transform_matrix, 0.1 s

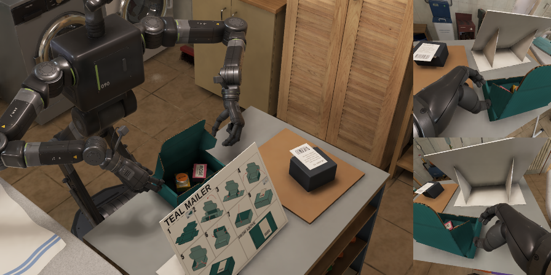R 479 -147 992, -4 69 -72, 99 -7 -13, 40, tips 16 19 124, 23 74 126, 6 74 125, -10 40 66, -22 39 59. L 485 140 993, -6 -69 -72, -99 -4 12, 40, tips 15 -19 124, 23 -74 126, 6 -74 125, -10 -40 66, -21 -39 60. Base. Camera 1538 -876 2279, -56 50 -66, 68 73 -1
right matrix: 0.139 0.989 -0.043 0.479 0.717 -0.071 0.694 -0.147 0.683 -0.127 -0.719 0.992; gripper: 0.040; thumb: 0.016 0.019 0.124; index: 0.023 0.074 0.126; middle: 0.006 0.074 0.125; ring: -0.010 0.040 0.066; little: -0.022 0.039 0.059
left matrix: 0.114 -0.992 -0.060 0.485 -0.723 -0.041 -0.690 0.140 0.681 0.123 -0.722 0.993; gripper: 0.040; thumb: 0.015 -0.019 0.124; index: 0.023 -0.074 0.126; middle: 0.006 -0.074 0.125; ring: -0.010 -0.040 0.066; little: -0.021 -0.039 0.060
base: 0.000 0.000 0.000

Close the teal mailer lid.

right matrix: 0.217 0.975 0.043 0.499 0.692 -0.185 0.698 -0.167 0.688 -0.121 -0.715 0.991; thumb: 0.015 0.019 0.124; middle: 0.007 0.074 0.125; little: -0.021 0.040 0.059
left matrix: 0.191 -0.981 0.021 0.505 -0.703 -0.151 -0.695 0.158 0.685 0.118 -0.719 0.993; middle: 0.006 -0.075 0.125
